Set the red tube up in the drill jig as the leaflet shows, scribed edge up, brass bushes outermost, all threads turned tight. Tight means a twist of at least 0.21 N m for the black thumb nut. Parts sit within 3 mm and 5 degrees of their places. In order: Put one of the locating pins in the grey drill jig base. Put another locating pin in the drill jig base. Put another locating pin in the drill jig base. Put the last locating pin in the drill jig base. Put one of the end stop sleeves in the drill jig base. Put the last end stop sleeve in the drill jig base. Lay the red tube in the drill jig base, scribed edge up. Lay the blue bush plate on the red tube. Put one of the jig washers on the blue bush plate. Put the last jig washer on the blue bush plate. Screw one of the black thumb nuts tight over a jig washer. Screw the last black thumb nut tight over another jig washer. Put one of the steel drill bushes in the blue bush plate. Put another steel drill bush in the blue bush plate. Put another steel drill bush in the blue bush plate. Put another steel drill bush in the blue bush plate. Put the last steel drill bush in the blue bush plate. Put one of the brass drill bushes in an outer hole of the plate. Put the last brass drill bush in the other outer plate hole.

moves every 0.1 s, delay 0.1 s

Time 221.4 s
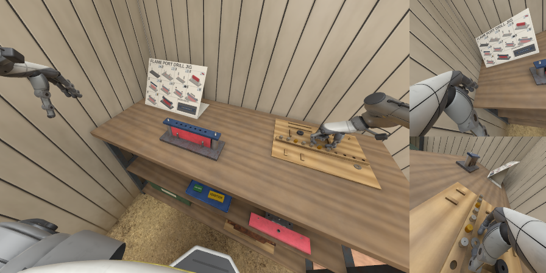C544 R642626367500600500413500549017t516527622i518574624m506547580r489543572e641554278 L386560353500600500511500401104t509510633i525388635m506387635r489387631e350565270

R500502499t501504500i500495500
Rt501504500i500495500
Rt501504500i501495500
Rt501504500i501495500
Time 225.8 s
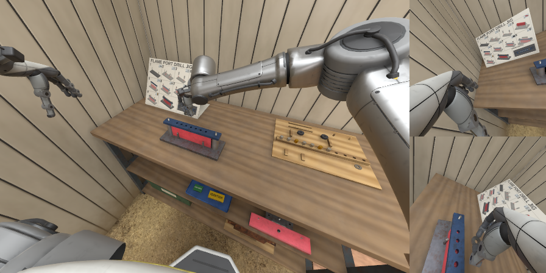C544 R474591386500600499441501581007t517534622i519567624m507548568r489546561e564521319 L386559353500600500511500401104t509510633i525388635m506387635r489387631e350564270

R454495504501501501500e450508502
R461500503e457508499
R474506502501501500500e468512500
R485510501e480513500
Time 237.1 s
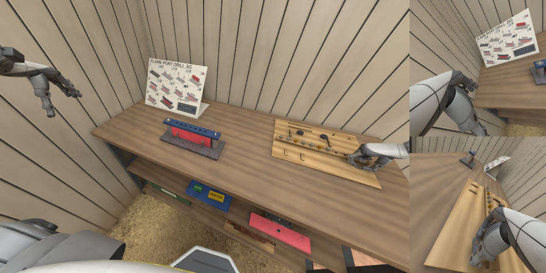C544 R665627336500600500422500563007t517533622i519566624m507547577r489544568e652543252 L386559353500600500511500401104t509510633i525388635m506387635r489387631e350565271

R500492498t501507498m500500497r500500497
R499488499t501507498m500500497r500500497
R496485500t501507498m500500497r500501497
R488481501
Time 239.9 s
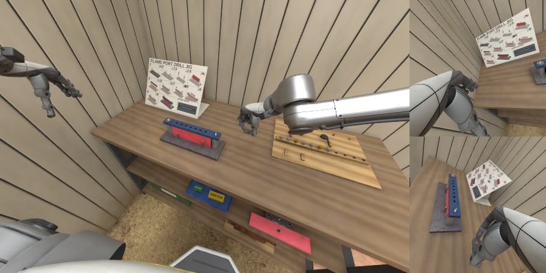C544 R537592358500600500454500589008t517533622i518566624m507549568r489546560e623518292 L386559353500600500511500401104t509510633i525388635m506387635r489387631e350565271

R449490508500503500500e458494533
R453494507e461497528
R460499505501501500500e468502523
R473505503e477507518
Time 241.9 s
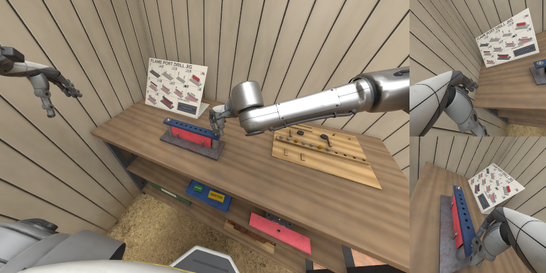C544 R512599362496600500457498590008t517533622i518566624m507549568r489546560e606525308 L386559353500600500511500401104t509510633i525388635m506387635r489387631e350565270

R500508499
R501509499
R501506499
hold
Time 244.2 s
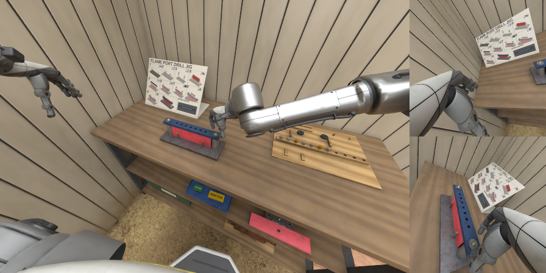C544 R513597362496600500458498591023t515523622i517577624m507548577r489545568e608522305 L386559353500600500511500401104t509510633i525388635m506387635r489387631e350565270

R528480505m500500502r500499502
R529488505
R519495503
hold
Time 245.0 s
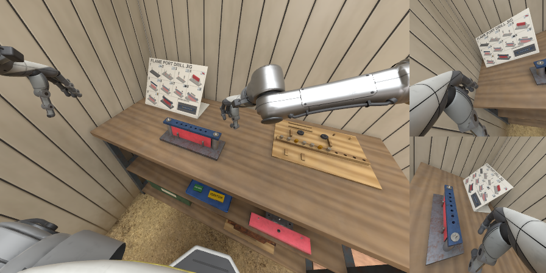C544 R525589365496600500458498591022t515524622i517578624m507547580r489543571e614518299 L386559353500600500511500401104t509510633i525388635m506387635r489387631e350564271

Rt497489509i502516510m499502522
Rt495476511i504526511m498524544
Rt495473507i504524506m500557547
Rt496479502i506516501m501559530
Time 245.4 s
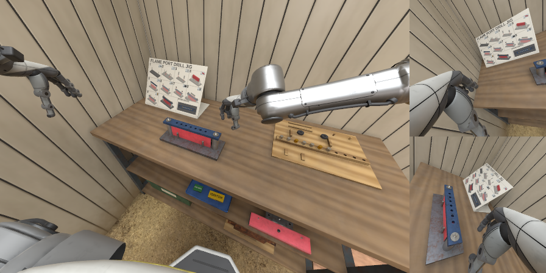C544 R525589365496600500458498591057t511506633i520601635m505559617r489543571e614518300 L386559353500600500511500401104t509510633i525388635m506387635r489387631e350564271

Rt498489499i505507500m502535509
Ri504503499m501516500
hold
R503499499t500501500i501501500m500498500
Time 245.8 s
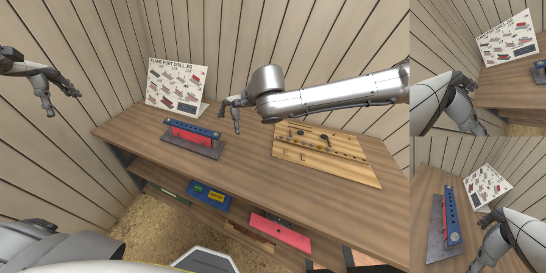C544 R525589365496600500458498591103t509491633i525609636m507610636r489543571e614518300 L386559353500600500511500401104t509510633i525388635m506387635r489387631e350564271

R512501501t501504501i500499500m500491500
R524503504500501500500t501507501i500495500m500488500e511501492
R537506507t501509501i500491500m500489500e517502487
R547508509500502500500t502510500i500491499m500490500e521504483
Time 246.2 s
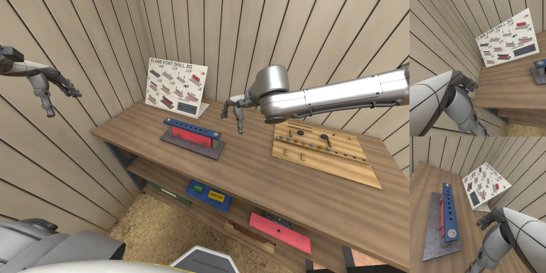C544 R531590366496600500459498591090t510496634i525605636m507601635r489543571e619518296 L386559353500600500511500401104t509510633i525388635m506387635r489387631e350565271

R552509510500502500500t501509499i500492499m500490500e522504481
R553508510500502499500t501508500i500491500m500489500
R553508511500503499500t501508500i500490500m500494500
R553509511500503499500t502509500i500489500m500495500
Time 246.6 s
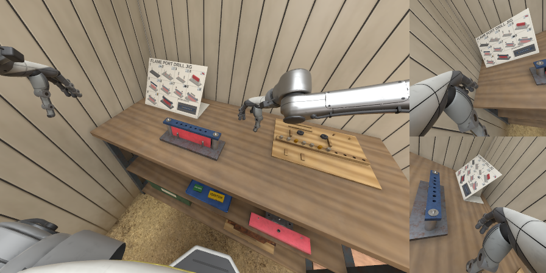C544 R553594371497600500461499592066t512508634i525593636m507588636r489543571e628520287 L386559353500600500511500401104t509510633i525388635m506387635r489387631e350565271

R553509511500503499500t502509500i500496500m500496500
R554508511500503499500t501503500i500496500
R553508510500503499500t501503500e509502489
R553509510501503499500m500498500e507502491
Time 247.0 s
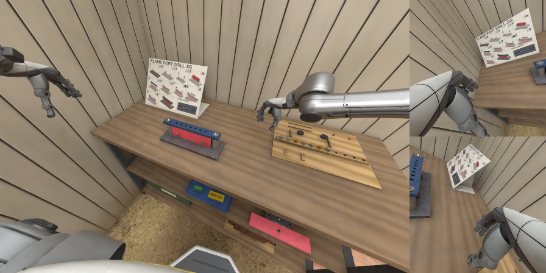C544 R575599376497600499465500594051t513516634i525585636m507583636r489543571e634522281 L386559353500600500511500401104t509510633i525388635m506387635r489387631e350565271

R553508511501503499500t500507499i500496499m500496499r500500498
R553509511500503499500t500501500i500499500m500501500r500500501
R553508511500503499500m500502500r500500501
R553509511500503499500t500498500
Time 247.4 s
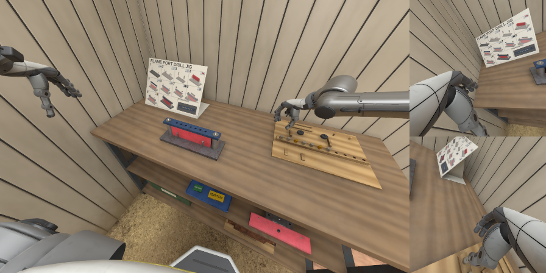C544 R598603381498600500469500595045t514520634i525582635m507582635r489543571e637524278 L386559353500600500511500401104t509510633i525388635m506387635r489387631e350565271

R553510511e502512502
R551513510501502499500
R546516509501502499500
R539521507
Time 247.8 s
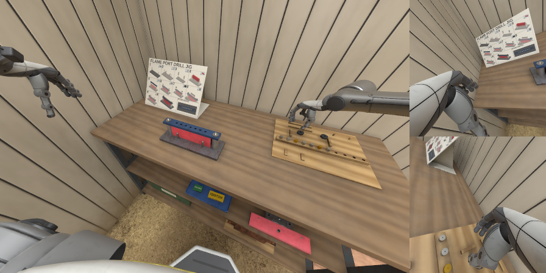C544 R620608386499600500472499596048t513519634i525583636m507583635r489543571e638531279 L386559353500600500511500401104t509510633i525388635m506387635r489387631e350565271

R526522504500501499500
R514519502
R504510500
hold
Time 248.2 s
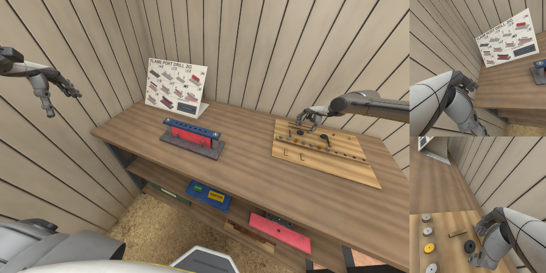C544 R629617388499600500473500596048t513519634i525583636m507583635r489543571e638538281 L386559353500600500511500401104t509510633i525388635m506387635r489387631e350565270

hold
R500499499
hold
Re501508500
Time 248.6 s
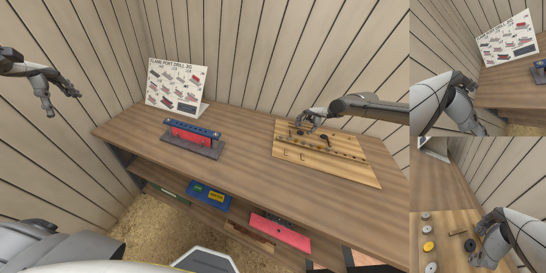C544 R629617388499600500473500596048t513519634i525583636m507583635r489543571e638538281 L386559353500600500511500401104t509510633i525388635m506387635r489387631e350565270

Re505519496
Re506524494
Re505526495
Re504527496
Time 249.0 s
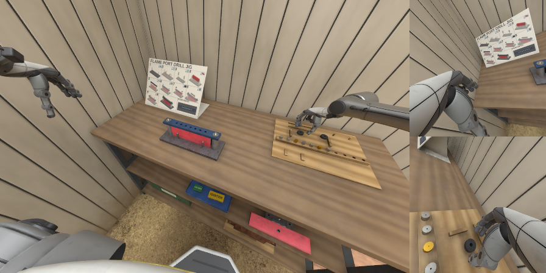C544 R629617388500600500473500596048t513519634i525583636m507583635r489543571e640546279 L386559353500600500511500401104t509510633i525388635m506387635r489387631e350565271

Re502527497 Le500498501
Re501527497
hold
hold
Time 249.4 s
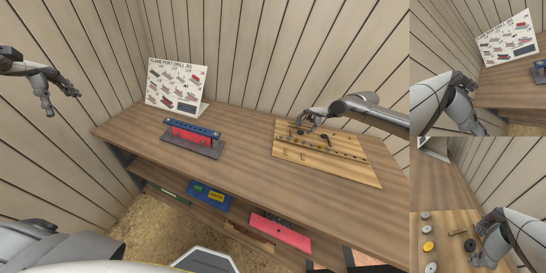C544 R629616388499600500473500596048t513519634i525583636m507583635r489543571e641554277 L386558353500600500511500401104t509510633i525388635m506387635r489387631e350564271

hold
hold
hold
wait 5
R500506499t500502500i500498500m500498500
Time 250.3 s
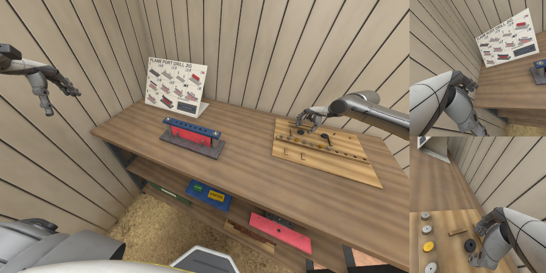C544 R629616388499600500473500596048t513519634i525583636m507583635r489543571e641554277 L386558353500600500511500401104t509510633i525388635m506387635r489387631e350564271

R500512499500500499500t501505500i500495500m500495500
R499513500i500495500m500495500
R499510499t501504500i500495500m500495500
R500508499t500503500i500495500m500495500
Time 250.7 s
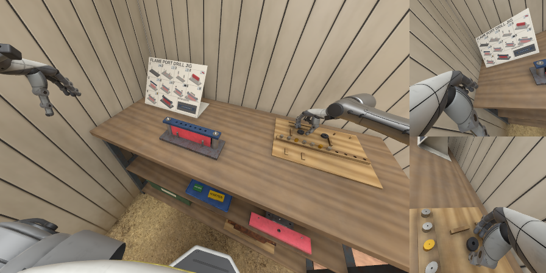C544 R629620389500600500473500596039t514523634i525578636m507578635r489543571e641557278 L386558353500600500511500401104t509510633i525388635m506387635r489387631e350564271

R500505498t500503500i500495500m500495500
Rt500503500i500495500m500495500
Rt500503500i500495500m500495500
R501499499t500503500i500495500m500495500
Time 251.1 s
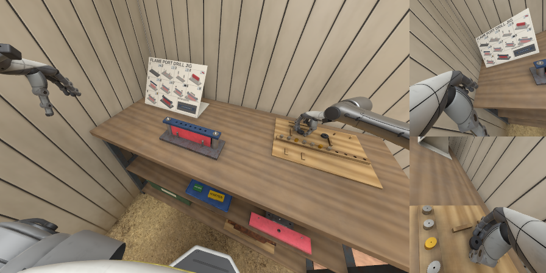C544 R629622388500600500473500596029t515526634i525572636m507572635r489543571e641558278 L386558353500600500511500401104t509510633i525388635m506387635r489387631e350564271

Rt501503501i500494500m500495500
Rt500501500i500499500m500499500
Rt500505499i500498499m500498499r500500499
Rt501510497i499496498m500497498r500500497
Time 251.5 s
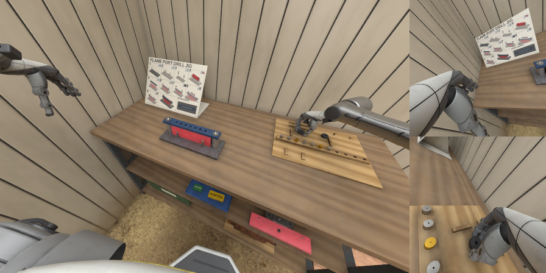C544 R629622388500600500473500596026t515527634i526569636m507569636r489543571e641558278 L386558353500600500511500401104t509510633i525388635m506387635r489387631e350564271

Rt501512497i499494498m500495498
Rt501511497r500500497
R500498499t501511498i499493498m500494498r500500497
R500494499t501511498r500500497
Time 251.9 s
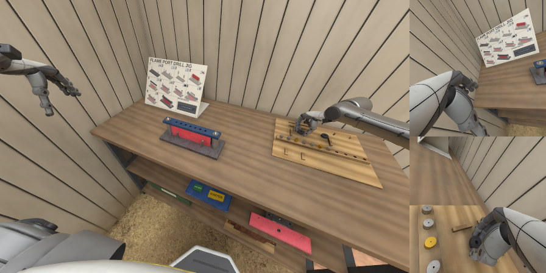C544 R629622388500600500473500596024t515528634i526568635m507569635r489544567e641558278 L386558353500600500511500401104t509510633i525388635m506387635r489387631e350564271

R499490499t501511498r500500497
R497485499t501512497r500501497
R493480499t501512497r500501497
R480477499500498500500t501512497r500501497
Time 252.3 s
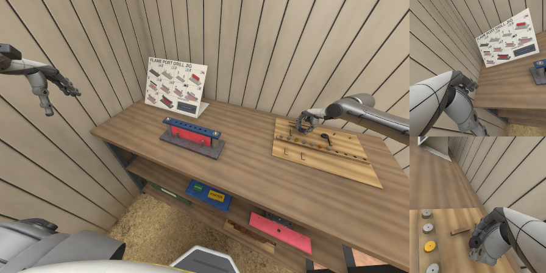C544 R628617389500600500473500596023t515528634i526568635m507568635r489544563e641555277 L386558353500600500511500401104t509510633i525388635m506387635r489387631e350564271

R466476499500496500500t501511497
R456479499500495500500t501511497r500501498e496489509
R450484499500494500500t501511497e493491511
R446487499500493501500t501511498r500502499e492495512
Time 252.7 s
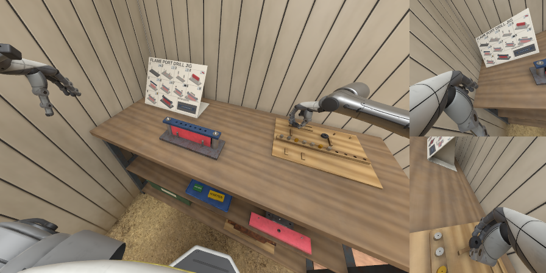C544 R610608389501600500467500594024t515528634i526568635m507568635r489545561e640550279 L386558353500600500511500401104t509510633i525388635m506387635r489387631e350564271

R446489498500493501500t501511498e490499515
R447490498500493500500t501511498e489498516
R446490499500492500500t501512497e486498519 Le500498501
R446490499500491501500t501512497e484497520
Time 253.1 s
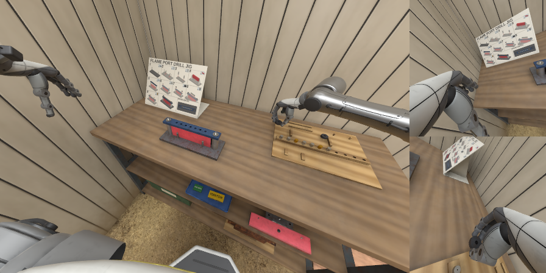C544 R587605389501600501457500590024t515528634i526568635m507568635r489547560e635550286 L386559353500600500511500401104t509510633i525388635m506387635r489387631e350564271

R446490498499491501500t501512497e483499520
R446489499500491501500t501512497e480500523
R446489499500490500500t501512497e479497522
R447490498500490500500t501512497
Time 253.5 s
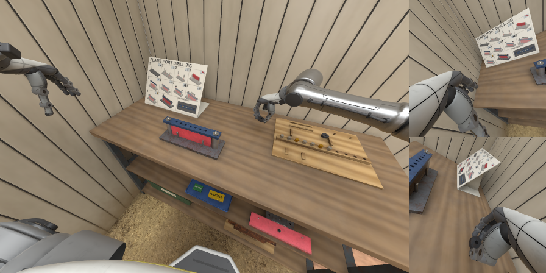C544 R563600389500600500445500583023t515528634i526568635m507568635r489547560e628548295 L386558353500600500511500401104t509510633i525388635m506387635r489387631e350564271

R447491498500490501500t501511497
R447489499500490501500t501511497
R447490498500491500500t501512498
R447489498501491500500t501512498
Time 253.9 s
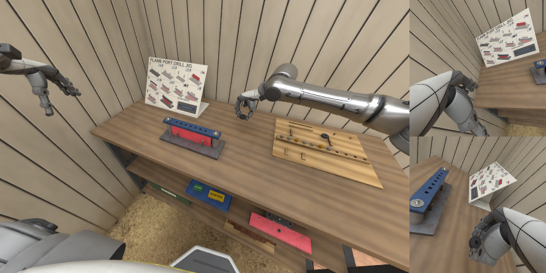C544 R541596388500600499433501574024t515528634i526568635m507568635r489547560e617547304 L386558353500600500511500401104t509510633i525388635m506387635r489387631e350563271

R447489498501490501500t501512498e467495522
R446489499500490501500t501512497e463492522
R447489499500491500500t501512497
R447490498501491500500t501512497i499494499
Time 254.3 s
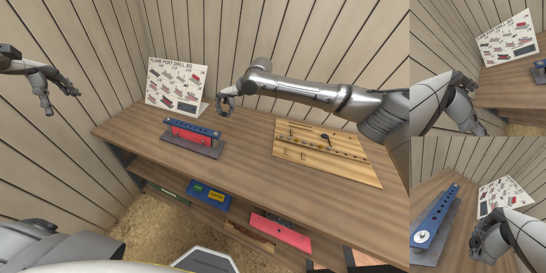C544 R517592388500600499423501564023t515528634i526568635m507568635r489547560e602544313 L386558353500600500511500401104t509510633i525388635m506387635r489387631e350564271

R447489498501491501500t501512497
R447490498500492501500t501512497
R447489498500493501500t501511497
R447490498501493500500t501511497e450494513
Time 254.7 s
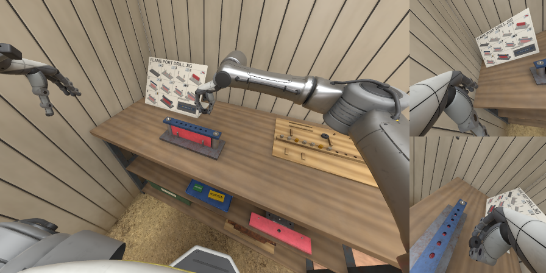C544 R494588388500600499416500554023t515528634i526568636m507569635r489547560e584543320 L386558353500600500511500401104t509510633i525388635m506387635r489387631e350563271

R447489498501493500500t501511497e450492509
R446489498501494501500t501512497
R447490498501495501500t501512498
R450493498501496500500t501511498
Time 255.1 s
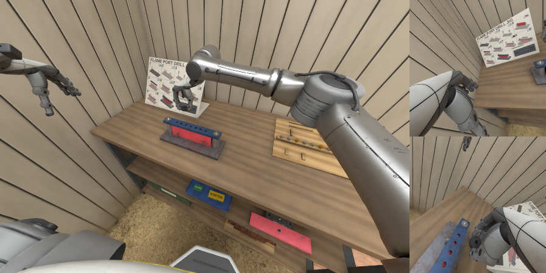C544 R471585388500600499411500546023t515528634i526568636m507568635r489547560e563541323 L386558353500600500511500401104t509510633i525388635m506387635r489387631e350563271

R455497499501497500500t501511497
R467504499t501512497
R481509498
R494508499t501511497
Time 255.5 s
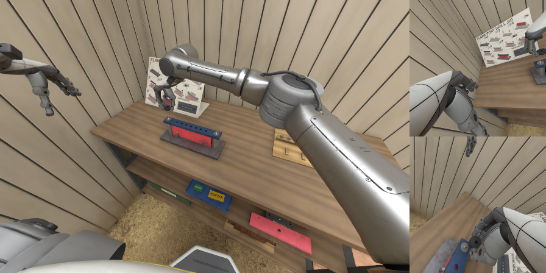C544 R456586388501600499410501543023t515528634i526568636m507569635r489547560e547542322 L386558353500600500511500401104t509510633i525388635m506387635r489387631e351563271

Rt501511497
Rt501511497
Rt501512498
Rt501512498
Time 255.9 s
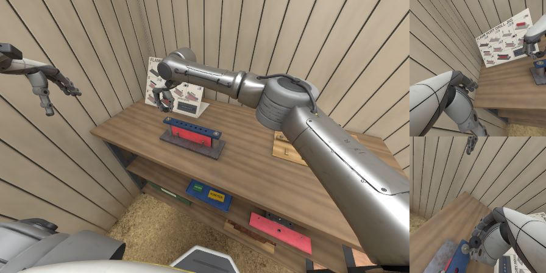C544 R456587388500600500410500544024t515528634i526568636m507568635r489547560e547542322 L386558353500600500511500401104t509510633i525388635m506387635r489387631e350563271

Rt501512498
Rt501512497
hold
hold
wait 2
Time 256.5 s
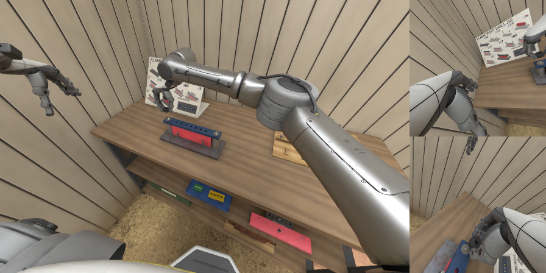C544 R456587388500600500410500544023t515528634i526568636m507569635r489547560e547543322 L386558353500600500511500401104t509510633i525388635m506387635r489387631e351563271

R501506498500500499500
R501513497
R501515497499500499500e493506500
R501513498e494505499
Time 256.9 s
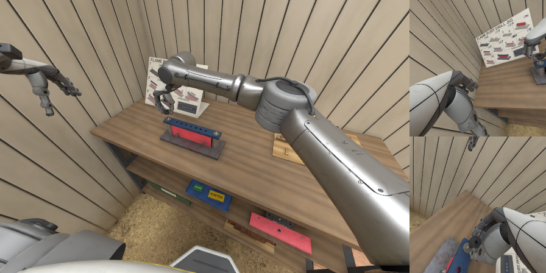C544 R456592388501600499410502544023t515528634i526568636m507569635r489547560e546544322 L386558353500600500511500401104t509510633i525388635m506387635r489387631e350563271

R501510498
R501507498
R501505498
R501505498500503500500
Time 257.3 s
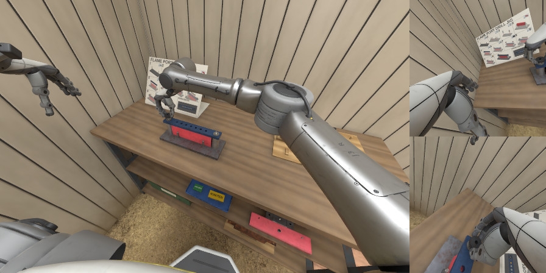C544 R456596388501600499410502544023t515528634i526568636m507569635r489547560e546546322 L386558353500600500511500401104t509510633i525388635m506387635r489387631e351563271

R501503499500520500500
R501500499500538500500
R501499498501548500500
R501499498501550500500
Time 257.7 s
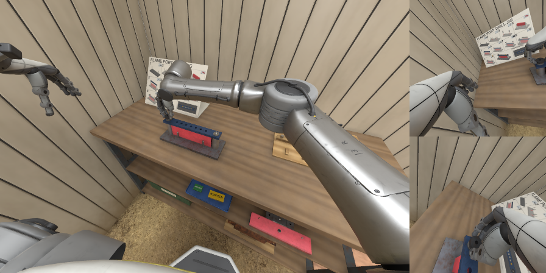C544 R456597388501600498439502579023t515529634i526568636m507569635r489547560e548543322 L386558353500600500511500401104t509510633i525388635m506387635r489387631e350563271

R501499498501536500500e481493497
R501499498501516500500
hold
R501499498
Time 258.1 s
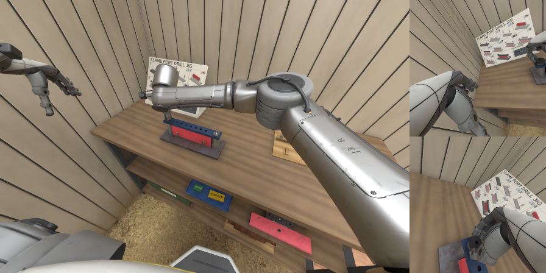C544 R456597388500600499467501595023t515529634i526568636m507569635r489547560e544541322 L386558353500600500511500401104t509510633i525388635m506387635r489387631e351563271

Rt501509498m500495498
Rt500504499i499498499m500498499
R501499498499501500500t500499500i500501500m500501500
hold
R501499498500501500500t500499500i500501500
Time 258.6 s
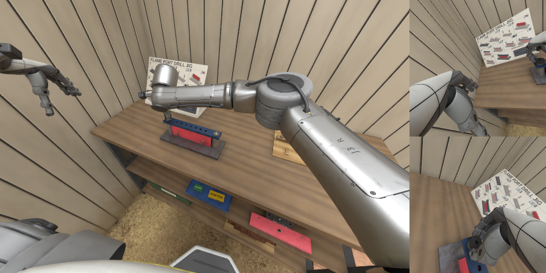C544 R456597388500600498468502595026t515527634i526570636m507571636r489547560e544541322 L386558353500600500511500401104t509510633i525388635m506387635r489387631e351563271

Rt500499500m500501500
Rt500498500i500502500m500502500
Rt499495500i500507500m500507500r500499502
R501499498t499496500i500508499r500497506
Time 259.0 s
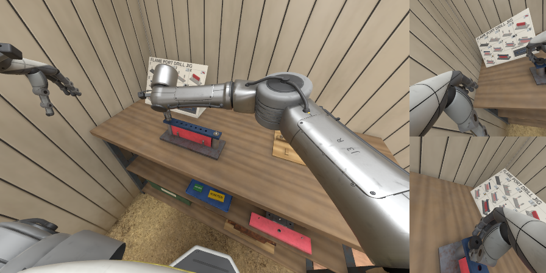C544 R456597388500600498469502595032t514525634i526573636m507574636r489547561e544541322 L386558353500600500511500401104t509510633i525388635m506387635r489387631e351563271

R505498494500499500500t500498500i500505499r500497507
R511497490t500501500m500501500r500498507
R519497494500497500500i500499500r500499505
R526498502500496500500i499497500
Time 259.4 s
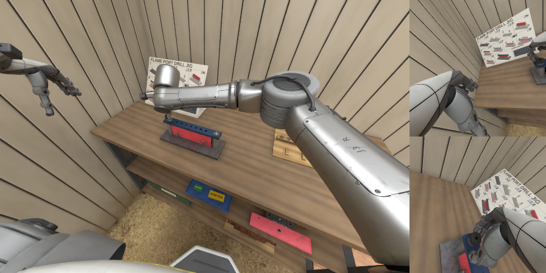C544 R460596386500600498466502594041t514524634i527584636m507578636r489543569e550540322 L386558353500600500511500401104t509510633i525388635m506387635r489387631e351563271

R515499514500495500500i498492499r500500502
R494499524499494500500i498492499
R478499515500494500500i500498500
R472499497501495500500i500501500
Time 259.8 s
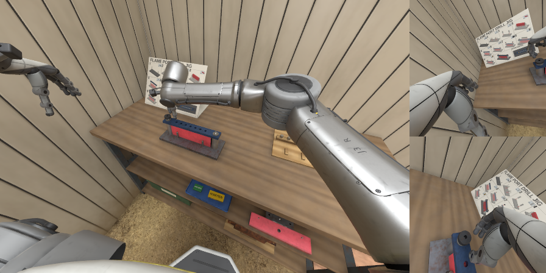C544 R459597393501600497459503591036t514524634i525576635m507578636r489543571e545542322 L386558353500600500511500401104t509510633i525388635m506387635r489387631e350563271

R472498486501495500500e475498496
R471498483500495500500e473489493
R482499477501495500500t502510499e491486497
R498499468501495500500t501508500e517489502
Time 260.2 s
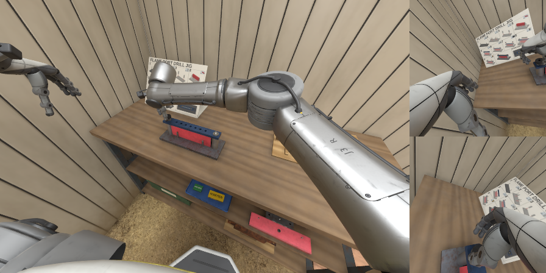C544 R449597387502600498452502588038t514523634i525577635m507578636r489543571e539538321 L386558353500600500511500401104t509510633i525388635m506387635r489387631e351563271

R515498478500495501500t500502500e528494504
R524498499499495501500t500499500e522499503
R526499512499495500500
R526500516500495500500m499496499
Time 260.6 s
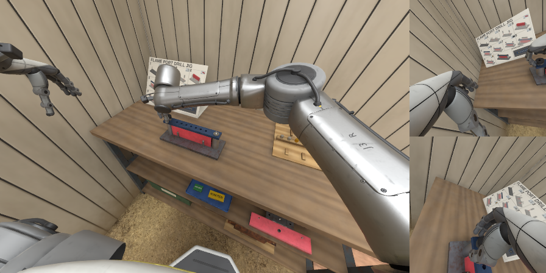C544 R456597384501600499445502584040t514525634i525577635m508585637r489543571e549537322 L386558353500600500511500401104t509510633i525388635m506387635r489387631e351563271

R526500515500495500500m498491498
R525500514500495500500m499492498
R508500517500495500500i499492499m500498499
R486499521499495500500i499494500m500501500
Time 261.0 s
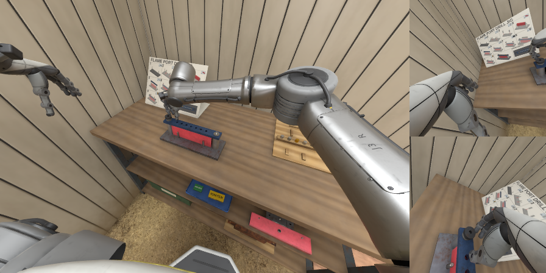C544 R463597391501600499439501579035t514525634i526578635m507575635r489543571e553539323 L386558353500600500511500401104t509510633i525388635m506387635r489387631e350563271

R474499508500495499500i500499500
R474499489501495499500
R477498478501495500500i500501500
R476498475500495501500e486499497
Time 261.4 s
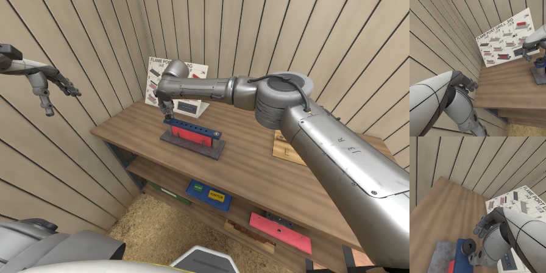C544 R453597390502600498433503574044t513516635i525576635m507577635r489543571e543541321 L386558353500600500511500401104t509510633i525388635m506387635r489387631e350563270

R488498472500495501500t502510499e502495500
R506499469500495500500t501508499
R520499483500495500500t500502500
R524499504500495501500t500499500
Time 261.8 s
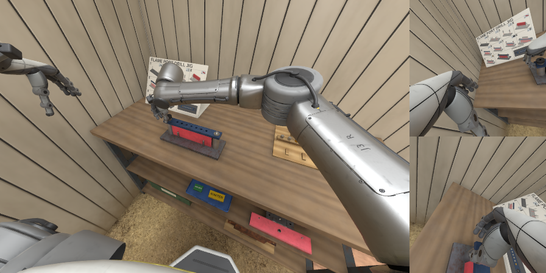C544 R453597381502600499428502569034t515526634i525577635m507577635r489543571e551538322 L386558353500600500511500401104t509510633i525388635m506387635r489387631e351563271

R521499517499495501500
R521500522500495500500
R522500522500495499500m499492499
R521500520500495499500m499492499
